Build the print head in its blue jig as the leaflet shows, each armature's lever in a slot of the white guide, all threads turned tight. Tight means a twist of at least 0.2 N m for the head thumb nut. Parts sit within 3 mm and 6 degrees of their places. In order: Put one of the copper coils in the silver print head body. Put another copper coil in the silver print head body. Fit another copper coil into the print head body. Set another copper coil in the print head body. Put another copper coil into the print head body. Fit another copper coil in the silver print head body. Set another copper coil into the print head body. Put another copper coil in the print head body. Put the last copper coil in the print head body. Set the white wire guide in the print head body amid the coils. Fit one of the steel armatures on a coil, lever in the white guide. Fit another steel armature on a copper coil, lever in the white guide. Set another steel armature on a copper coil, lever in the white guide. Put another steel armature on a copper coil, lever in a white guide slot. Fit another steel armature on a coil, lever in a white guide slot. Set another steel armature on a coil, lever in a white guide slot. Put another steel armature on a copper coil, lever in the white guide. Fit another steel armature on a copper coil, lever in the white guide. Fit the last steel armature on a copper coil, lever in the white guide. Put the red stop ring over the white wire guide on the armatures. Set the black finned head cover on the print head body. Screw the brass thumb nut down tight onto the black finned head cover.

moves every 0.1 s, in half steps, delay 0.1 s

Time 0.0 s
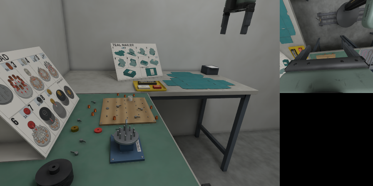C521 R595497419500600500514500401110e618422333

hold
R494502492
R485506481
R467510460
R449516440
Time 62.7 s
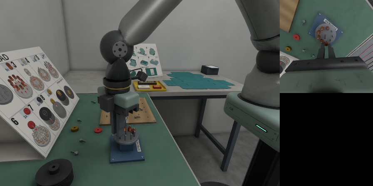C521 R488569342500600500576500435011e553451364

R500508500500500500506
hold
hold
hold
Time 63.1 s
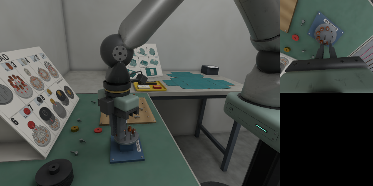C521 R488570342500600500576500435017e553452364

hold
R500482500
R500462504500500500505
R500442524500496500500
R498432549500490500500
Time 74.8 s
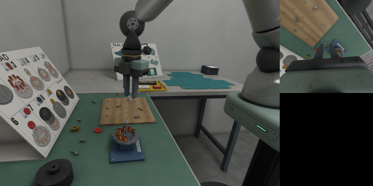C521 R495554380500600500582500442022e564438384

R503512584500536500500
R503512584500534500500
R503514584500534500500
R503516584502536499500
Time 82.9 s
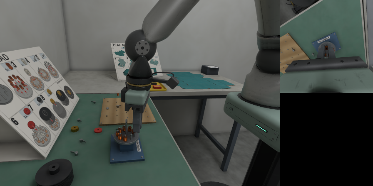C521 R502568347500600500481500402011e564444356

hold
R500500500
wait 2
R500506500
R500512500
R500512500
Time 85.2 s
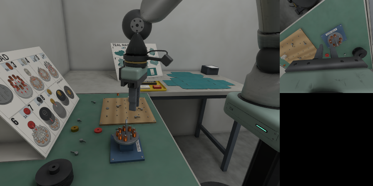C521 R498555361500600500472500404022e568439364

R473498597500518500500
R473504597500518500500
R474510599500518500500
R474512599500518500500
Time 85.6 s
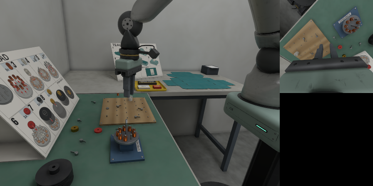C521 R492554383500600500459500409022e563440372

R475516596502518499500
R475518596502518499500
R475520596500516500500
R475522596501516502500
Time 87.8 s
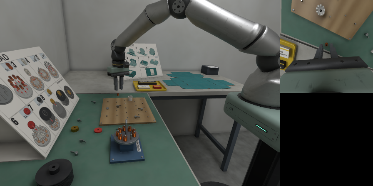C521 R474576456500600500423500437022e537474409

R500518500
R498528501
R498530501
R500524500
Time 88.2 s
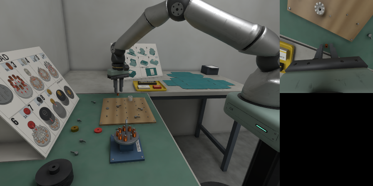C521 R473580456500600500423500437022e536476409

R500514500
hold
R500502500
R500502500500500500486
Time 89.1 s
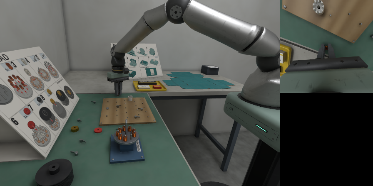C521 R473583456500600500423500437011e535478410

R500500500500500500497
R498500501500500500497
R500500500500500500497
R500498500
R500484496
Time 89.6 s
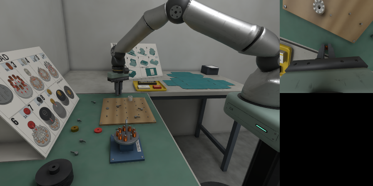C521 R474583457500600500423500437011e535478410

R503470488
R512462458
R518460428
R523460409
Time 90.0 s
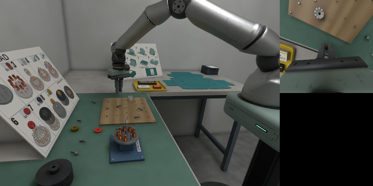C521 R475578452500600500422500437011e537472406

R526464405
R525468404
R525470404
R525472404
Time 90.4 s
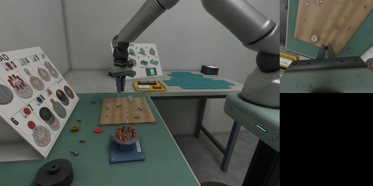C521 R480569431500600500423500437011e543459393

R524474402e533462437
R524476402
R526476401
R526478401
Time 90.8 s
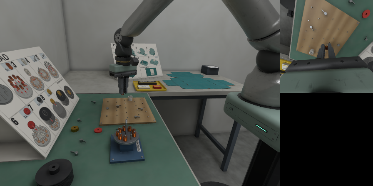C521 R485563409500600500423500437011e551450379

R523480400
R524480402
R524482402
R523486400
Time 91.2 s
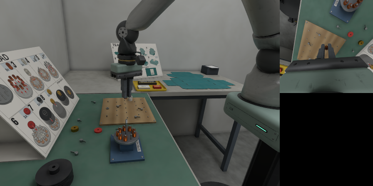C521 R491559387500600500423500437011e559444369

R522488398
R522492398
R521496399
R519504400
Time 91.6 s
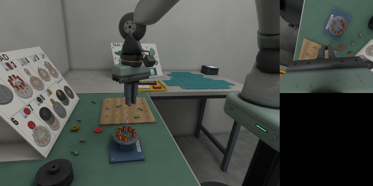C521 R496556365500600500422500437011e567441359

R517514405
R509532428
R501542453
R496536480
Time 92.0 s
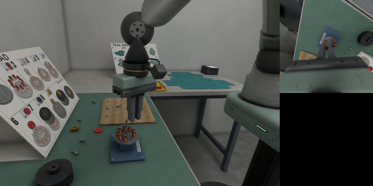C521 R499559345500600500422500437011e569443351

R496524495
R496512502
hold
R501502502
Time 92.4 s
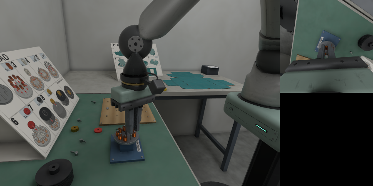C521 R498565342500600500422500437011e566447348

hold
R500500500
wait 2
R500502500
R500506500
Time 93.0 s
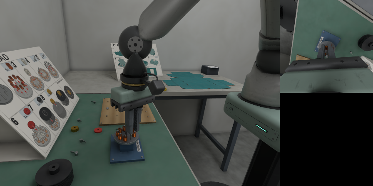C521 R498566342500600500423500437011e566447348

R500506500
R500506500
R500508500
R498508501
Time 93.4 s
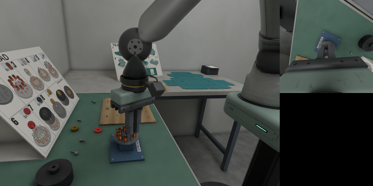C521 R498567342500600500423500437011e565447348

hold
R500500500
hold
hold
R500506500
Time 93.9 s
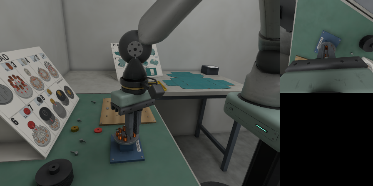C521 R498568342500600500423500437011e565448348

R500512500
R500512500
R500510500500500500510
R500506500500500500506
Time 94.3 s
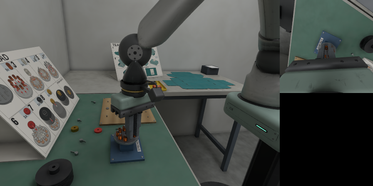C521 R498570342500600500423500437012e564449348

hold
hold
hold
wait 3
R500484500
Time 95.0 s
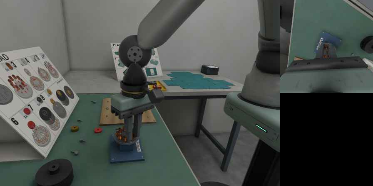C521 R498570342500600500423500437017e564449348

R500464504500500500516
R497440523500498500500
R495426544500496500500e529464526
R494438570500494500500
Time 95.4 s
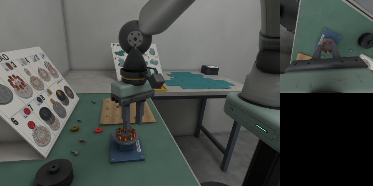C521 R498560346500600500423500436033e567445350

R492460591500492500500
R490478605502492499500
R493492606502492499500
R492502604500492500500
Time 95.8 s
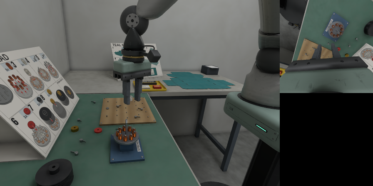C521 R497552366500600500427500432033e569439359

R491508607500490500500
R492512604500490500500
R492516604500492500500
R492520604500492500500
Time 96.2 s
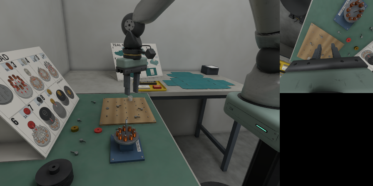C521 R495554390500600500432500427033e564440370

R491524603500492500500
R491528603500492500500
R491530603501490502500
R492532600503490501500
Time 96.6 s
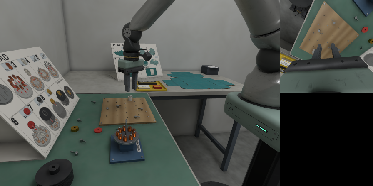C521 R493560413500600499437500422033e557444382

R493534597502492499500
R494536584500494500500
R496534565500496500500
R497526538500496500500
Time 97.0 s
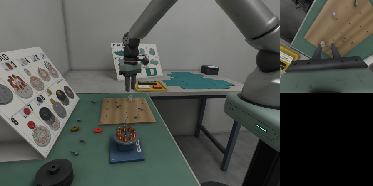C521 R492568433500600500442500419033e550451394

R497518519
R499510507
R499504503
hold
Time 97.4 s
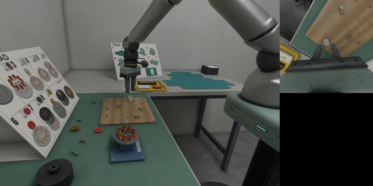C521 R491571437500600500443500418033e548454398

hold
hold
R500510500
R500520500
R501528502
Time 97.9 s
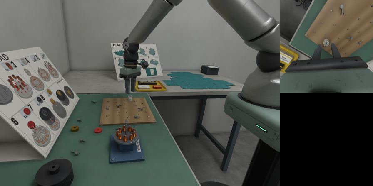C521 R491573437500600500443500418033e547455398

R501530502501498502500
R500524500
R500514500500500500500
hold
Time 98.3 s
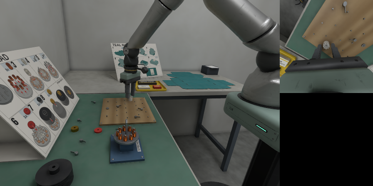C521 R491578437500600500444500417033e545457399

hold
R500500500500500500485
hold
hold
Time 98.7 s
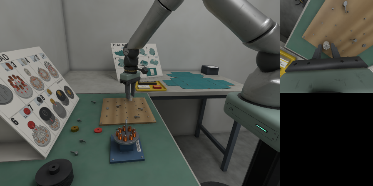C521 R491579437500600500443500418022e545458400

hold
hold
R500500500500500500494
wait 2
R501486497500500500505e503494488
R501470488e511482480
R500458456500502500500
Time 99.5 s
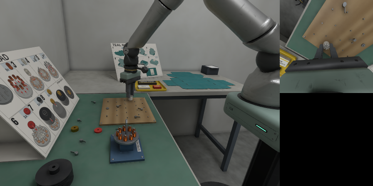C521 R491577437500600500443500418022e545457399

R500456426
R502460407500502500500
R504464402500504500500
R504468400499504498500
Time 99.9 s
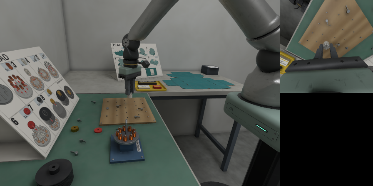C521 R492568420499600500442500419022e551450389

R503470398499504498500
R501472399
R503472398500502500500
R503474398500504500500
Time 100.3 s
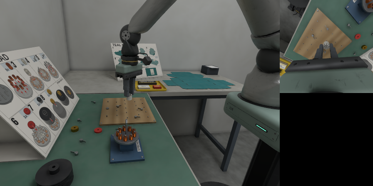C521 R492561397500600500440500420022e557444377

R503476398500504500500
R503478398500504500500
R503480398
R503482398500502500500
